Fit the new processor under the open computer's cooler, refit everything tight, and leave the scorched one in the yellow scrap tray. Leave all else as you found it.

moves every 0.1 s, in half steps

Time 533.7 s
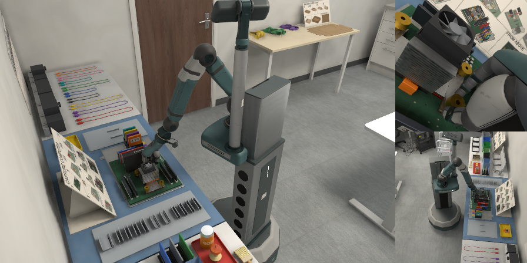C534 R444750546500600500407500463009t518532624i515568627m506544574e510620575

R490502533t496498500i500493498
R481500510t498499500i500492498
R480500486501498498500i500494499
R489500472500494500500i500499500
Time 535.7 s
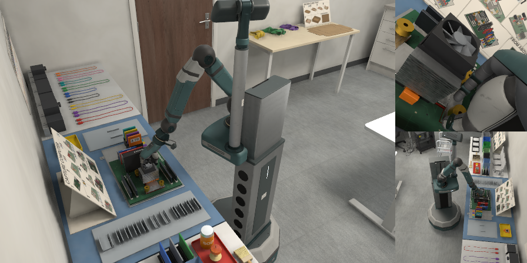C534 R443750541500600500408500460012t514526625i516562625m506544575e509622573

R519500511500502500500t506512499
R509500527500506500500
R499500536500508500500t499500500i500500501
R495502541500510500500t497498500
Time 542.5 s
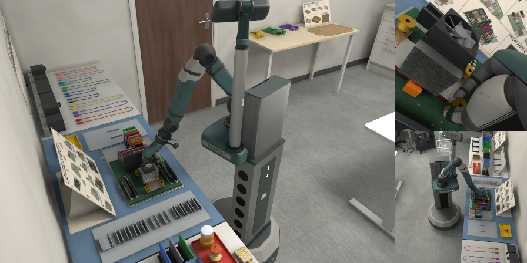C534 R445750544499600500407499462006t518534624i515567626m506544575e510621574

R495502541501510498500t497497500
R490502533t496498500i500493499
R481500512500504500500i500492498
R479500488500498500500i500493498
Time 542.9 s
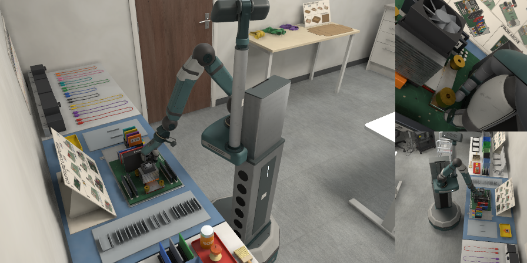C534 R442751548500600500406500466006t515531624i515561625m506544574e508621576

R489500472500494500500i500499500
R503500465500492500500i500502501
R507500460500492500500t504503500
R511500470500494500500t509506500
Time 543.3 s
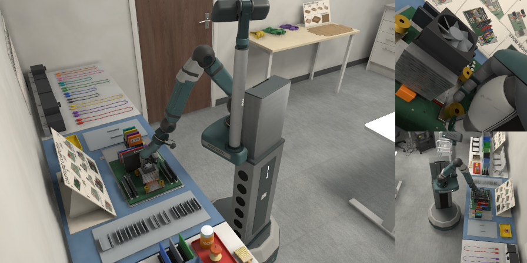C534 R443751542500600500408501461016t510523625i516562626m506544574e508622574

R519500490t509511499
R519500511499502502500t506512498
R509498527499506502500
R499500536500508500500t499500500
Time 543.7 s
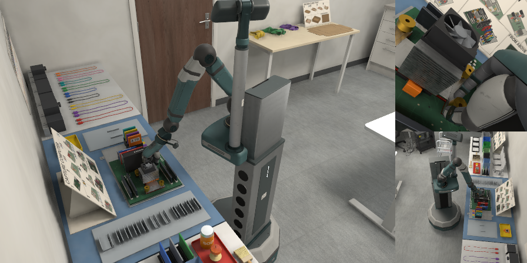C534 R445750544499600500407499462006t518534624i516567627m506544574e510621574

R495502541501510498500t497497500
R491502531i500493498
R481500510i500492498
R479500488500498500500i500493498
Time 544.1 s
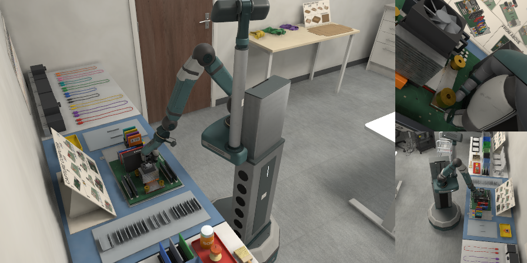C534 R442751548500600500406500466006t515531624i515561625m506544574e508621576

R488500474500496500500i500499500
R502500467500492500500i500501500
R507500460500490500500i500502501
R511500470t506507500
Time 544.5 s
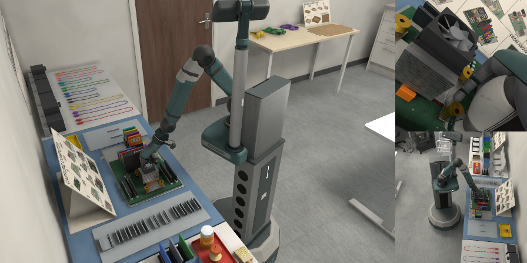C534 R442751543500600501408501461015t510523625i516561625m506544574e508622574

R519498490t508511499
R519498511499502502500t506512499
R509500527499506502500t503508499
R499502536500508500500t499500500
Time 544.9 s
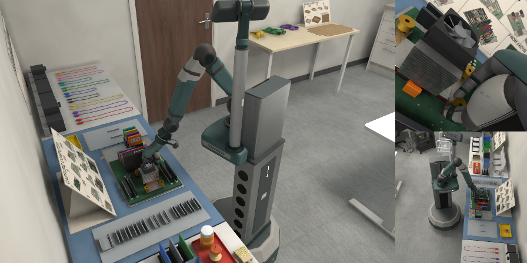C534 R445751544499600500407499462006t519535624i516566627m506544574e509621574

R495502541501508498500t497497500
R490502533501506498500t496497500i500493498
R481500512500504500500i500491498
R479500488500500500500i500494498
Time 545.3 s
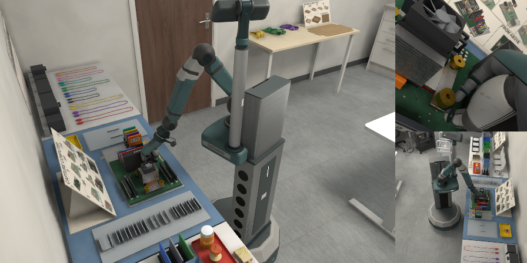C534 R442751548500600500406500466006t515531624i516561625m506544574e508621576

R489500472500494500500i500499500
R503500465500492500500i500502501
R506500462500490500500t503503500
R513502471t509506500
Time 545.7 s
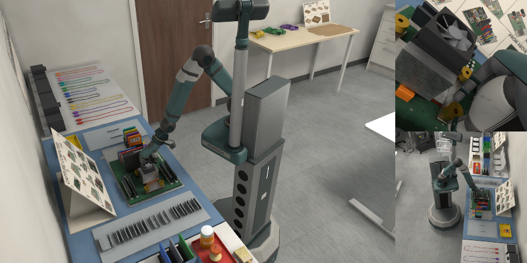C534 R442751542500600501408501461016t505522625i516562626m506544574e508622574

R522502487t513510499
R518502509499502502500t513513498
R507502533499506502500t506508498
R496502528500506500500t499500500
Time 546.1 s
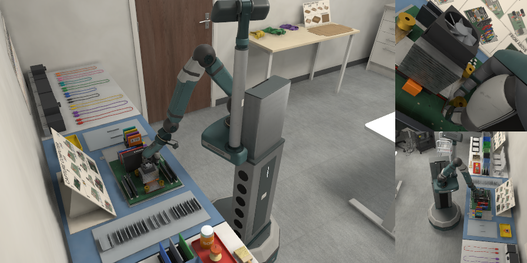C534 R445751544499600500407499462007t520534624i516567627m506544574e509621574

R489500511t496498501
R490500503t495497501i499493498
Rt496499500
R497500501t496501499i500494498
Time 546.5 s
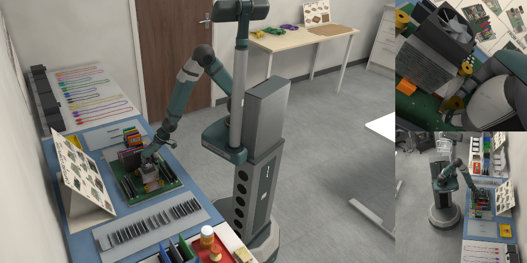C534 R443751544500600500407500463011t517528625i515564626m506544574e508621574

Rt496503499
Rt496503499
Rt499509498i501493498m500500499
Rt500515496i502488496m500500497
Rt502519494i503484495
Rm500500497
Rt500518495m500500497
Ri502484495m500500497
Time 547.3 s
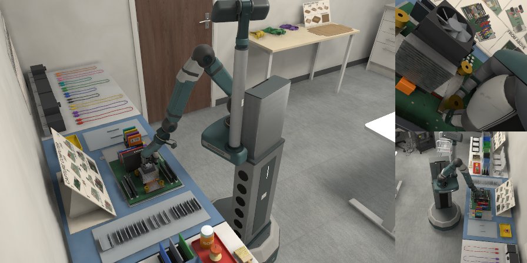C534 R443751545500600500407500463009t517530625i516563625m506544571e508622575

Rm500500497
hold
Rm500500497
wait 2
Rm500500497
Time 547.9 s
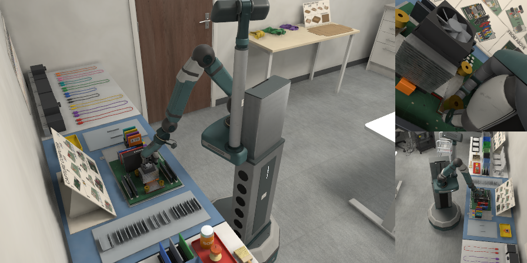C534 R443751545500600500407500463009t517529625i515563625m506544566e508622575

hold
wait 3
Rt500514496i502486496m500500501
Rt500500499i500500499m500500502
Rt500495500i500505500m500500503
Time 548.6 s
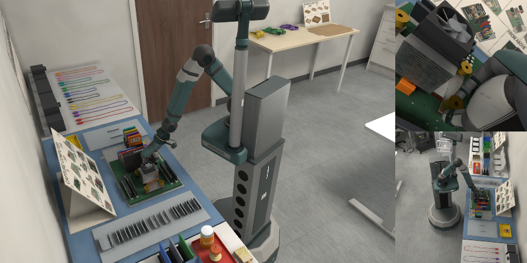C534 R443751545500600500407500463010t517529625i515563625m507544564e508622575

Rt496496500i504504500m500500503
Rt490499500i510501500
Rt486504500i514496500m500500502
Rt487506500i512494500m500500502
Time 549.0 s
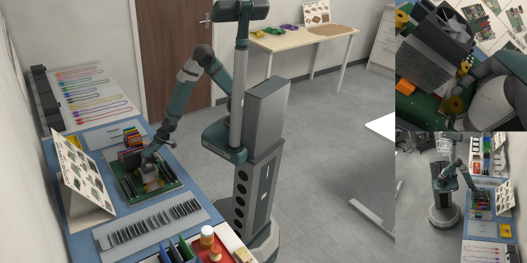C534 R443751545500600500407500463014t508526625i525565625m507544567e508621575

Rt495509500i505492499
Rt505513499i497488497
Rt511517498i492484495m500500501
Rt514511499
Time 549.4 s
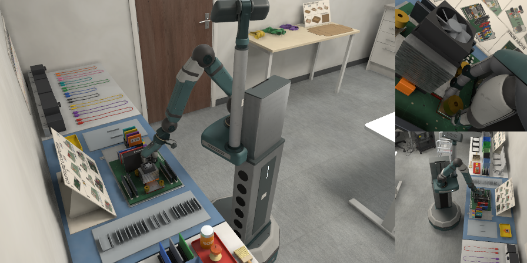C534 R443751545500600500407500463002t504534625i529558625m507544569e508621575

Rt513511498i493487496m500500501
Rt513512497i493487495
Rt513512496
Rt513513496i493487494
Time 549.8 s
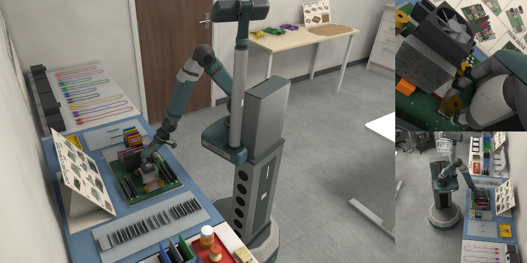C534 R443751545500600500407500463003t506533625i526559626m506544570e508621574

Rt514514496
Rt514515495i494486494m500500501
Rt515516495
hold
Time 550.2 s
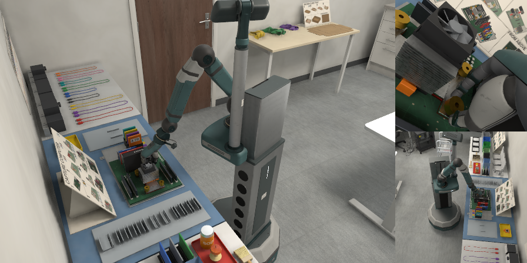C534 R443751544500600500407500462007t508531624i519561626m506544571e508622574

Rt510516495i499485494
Rt509509498i499492497
Rt508499500i498502500
Rt508495500i498506500
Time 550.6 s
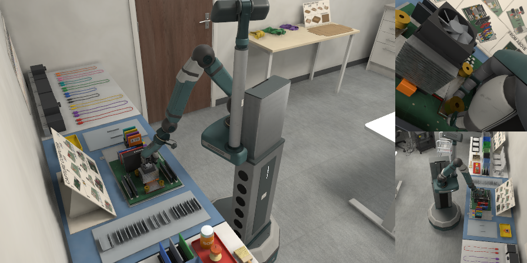C534 R443751544500600500407500462008t509530624i517562625m506544571e508622574

hold
R499500502t503497500
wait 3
Rt498501500i500501500m500500502
Rm500499503
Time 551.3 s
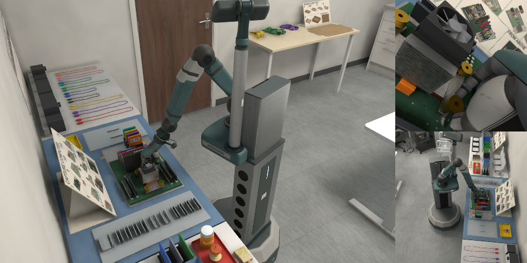C534 R443751545500600500407500463016t516525625i515568625m507544572e508622574

Rt498499500i500502500
R500490500t499493500i500507500
R500476500t500493500i500507500
R500452500
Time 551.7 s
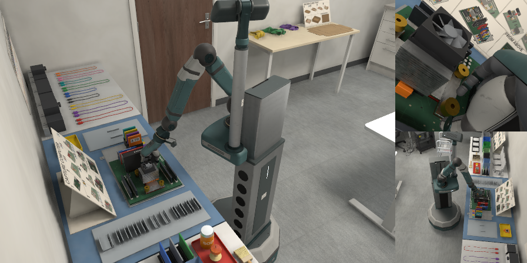C534 R443748545500600500407500463024t515519625i515574625m507543574e510620575

R502430501
R504406500
R511392498500498500500
R536396490500494500500
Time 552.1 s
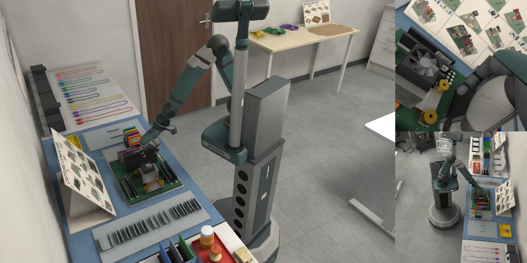C534 R445729544499600500408499462026t515518625i515575625m507543574e524613581

R565416482500490500500
R577438478501488498500
R570458479501488498500
R546478485501492498500
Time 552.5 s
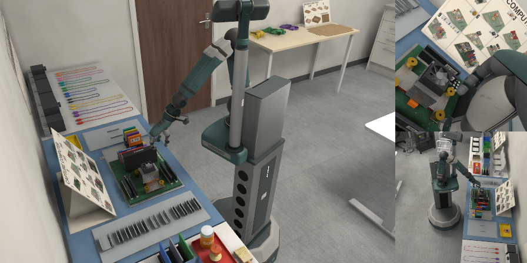C534 R459717541499600500411499455026t515518625i515575625m507543574e542608587

R521492491
hold
R501500496500500500500
hold
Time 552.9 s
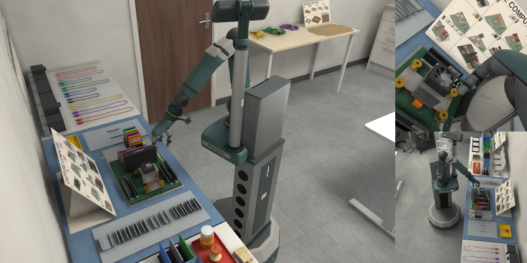C534 R460716540500600500411500454026t515518625i515575625m507543574e545608588

hold
hold
hold
hold
